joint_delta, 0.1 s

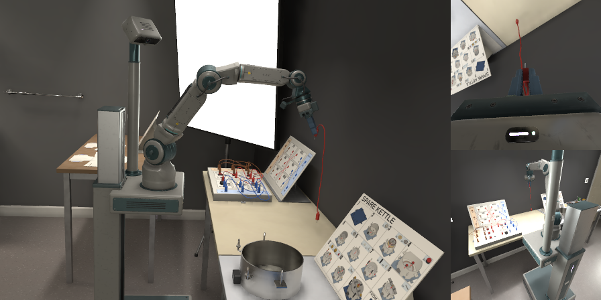R joints 30 28 32 68 -27 64 30, 691 -134 432, 40 -19 -90, 44 90 1, 11. Torso joints 558. Base. Camera 170 -1601 683, 11 97 -23, 99 -9 7

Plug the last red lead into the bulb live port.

R502435516577549542518489 B500500500
